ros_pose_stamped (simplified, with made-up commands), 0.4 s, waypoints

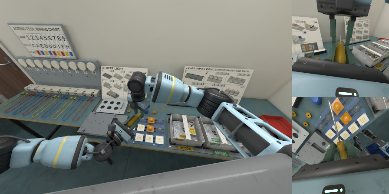R 457 -22 203, -1 1 -100, -71 -71 0, 34. L 435 0 191, 71 -71 0, -70 -70 -16, 27. Base. Head -8 42. Camera 113 -12 637, 74 -10 -67, -14 -99 0
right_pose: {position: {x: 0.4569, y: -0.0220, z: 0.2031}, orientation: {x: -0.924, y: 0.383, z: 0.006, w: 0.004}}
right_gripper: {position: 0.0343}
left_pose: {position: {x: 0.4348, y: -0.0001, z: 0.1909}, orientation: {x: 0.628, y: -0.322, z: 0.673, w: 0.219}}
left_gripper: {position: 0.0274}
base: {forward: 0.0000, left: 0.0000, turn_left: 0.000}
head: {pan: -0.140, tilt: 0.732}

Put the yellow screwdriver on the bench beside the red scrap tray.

right_pose: {position: {x: 0.4565, y: -0.0220, z: 0.1960}, orientation: {x: -0.924, y: 0.383, z: 0.005, w: 0.003}}
left_pose: {position: {x: 0.4348, y: 0.0000, z: 0.1911}, orientation: {x: 0.628, y: -0.322, z: 0.673, w: 0.219}}
left_gripper: {position: 0.0004}
base: {forward: 0.0000, left: -0.0001, turn_left: 0.000}
head: {pan: -0.141, tilt: 0.730}
